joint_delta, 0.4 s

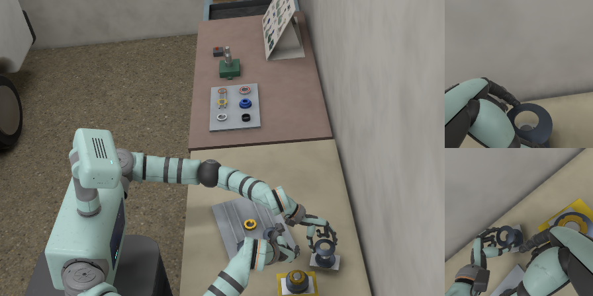R joints 90 58 -54 86 115 -71 141, 633 -75 227, 10 95 -30, 58 -30 -76, 51, tips 12 -4 104, 13 82 105, 6 37 62. L joints 85 23 -47 57 58 -68 100, 741 -3 90, 22 -53 -82, -94 -35 -2, 39, tips 13 -5 105, 13 -75 105, 5 -37 53. Torso joints 196. Base. Camera 631 -979 1383, -11 74 -66, 99 5 -12

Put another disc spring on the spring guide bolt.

R460537539527583521498499t500500500i500500500m500500499 L493498498498488512501485t501488500i501512500m500500501 B500500500
